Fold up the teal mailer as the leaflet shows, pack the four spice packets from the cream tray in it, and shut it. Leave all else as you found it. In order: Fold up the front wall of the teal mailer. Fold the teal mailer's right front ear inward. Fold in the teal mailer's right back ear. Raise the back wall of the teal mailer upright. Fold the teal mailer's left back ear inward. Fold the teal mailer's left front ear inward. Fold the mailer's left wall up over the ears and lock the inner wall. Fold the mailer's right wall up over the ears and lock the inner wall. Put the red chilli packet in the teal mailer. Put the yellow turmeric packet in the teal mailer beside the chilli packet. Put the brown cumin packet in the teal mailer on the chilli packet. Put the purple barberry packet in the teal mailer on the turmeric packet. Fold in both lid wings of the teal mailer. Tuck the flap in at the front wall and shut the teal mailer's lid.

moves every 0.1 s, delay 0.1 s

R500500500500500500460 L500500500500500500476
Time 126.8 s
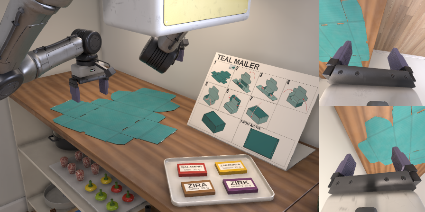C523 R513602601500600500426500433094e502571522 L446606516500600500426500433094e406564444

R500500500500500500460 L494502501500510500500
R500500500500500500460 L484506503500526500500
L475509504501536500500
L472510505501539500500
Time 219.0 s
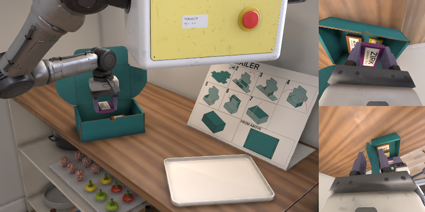C523 R493591572499600499524500403034e572531554 L451626535501600499406500467053e404572469

L491544508
L499543501
L502533498
L502519499
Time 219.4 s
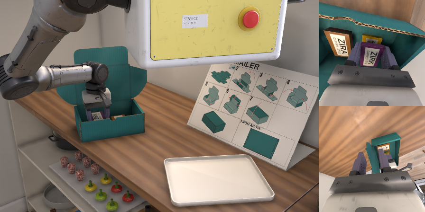C523 R493591572499600499524500403034e572531554 L447642538501600500406501467053e408575469

hold
hold
hold
L500500500
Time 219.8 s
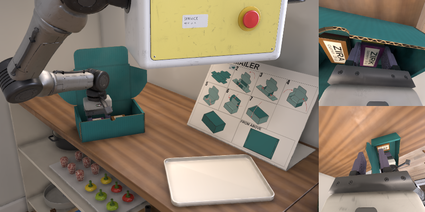C523 R493591572499600499524500403034e572531554 L447645538501600500406501467053e409576469

hold
hold
hold
R500500500500500500526 L500500500500500500513
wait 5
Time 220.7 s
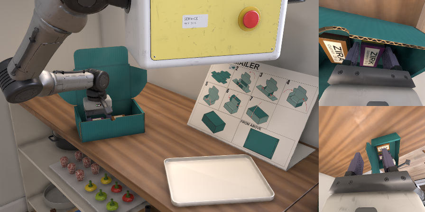C523 R493591572499600499524500403058e572531554 L447645538501600500406501467066e409576469

L500498500
L500480500
L500456500
L495442499500505500500
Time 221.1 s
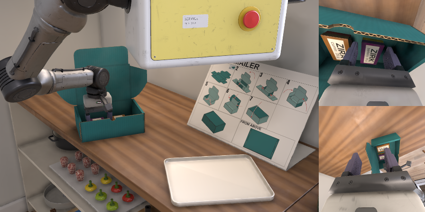C523 R493591572499600499524499403060e572531554 L447637538501600500406501467066e406573469

L489443498500511500500
L480447497500520500500
L474452495499529500500
L469454495499534500500
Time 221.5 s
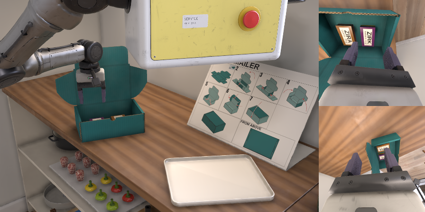C523 R493591572499600499524500403060e572531554 L440614536501600500400501493066e396563468

L468455495500535500500
L470461500500534500500
R500500500 L472469506500534500500
R495501503500498500500 L475479513499534500500
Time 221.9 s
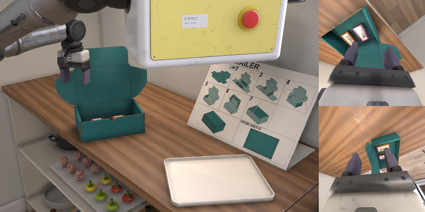C523 R493591572499600499524500403060e572531554 L427598536501600500409501542066e387551465

R488502506499496499500 L477486516499534500500e495482508
R484504507498494499500 L479491519499534499500
R484504508498494500500 L479492521499534499500
R489503505499496500500 L481495522499534499500
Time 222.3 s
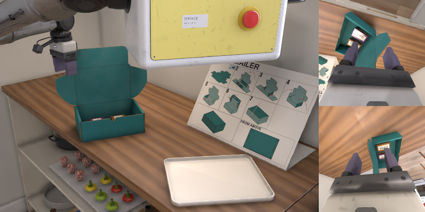C523 R487593574500600497531497405060e564532553 L418593544502600498439502579066e386545469

L482496521500532500500
L486498514500522500500
L494500506
L499501501500502500500
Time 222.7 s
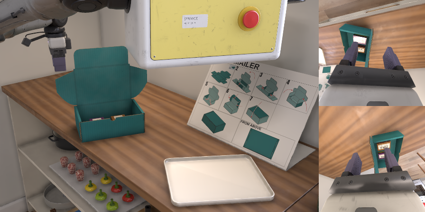C523 R486593575500600497532497405060e563532552 L412592550502600497467503594066e387543473

hold
hold
R498500506496500499500 L498500505496500499500
R495501512492500497500 L496501511493500497500
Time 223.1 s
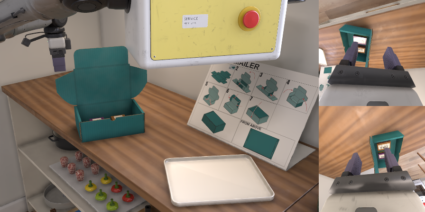C523 R486593575501600495532495405060e562532552 L412593550502600495467505594066e388543474

R493501516490500497500 L495501515491500497500
R494501514491500497500 L494501513491500497500
R497501507 L497500508494500498500
hold
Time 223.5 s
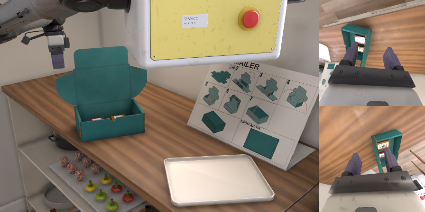C523 R483593581505598483532482407060e551533549 L410593555507598484468517593066e393543482

R500500500500500500500
hold
hold
R500500500
Le497490502
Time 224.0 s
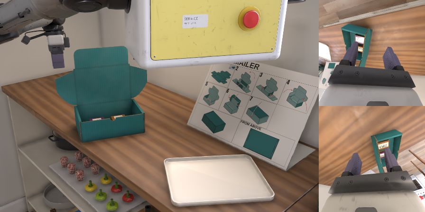C523 R483593581505598483532482407060e551533549 L410593555506598484468518593066e393542483

Le495482504
L499500501e494477504
Le495478503
Le497478506
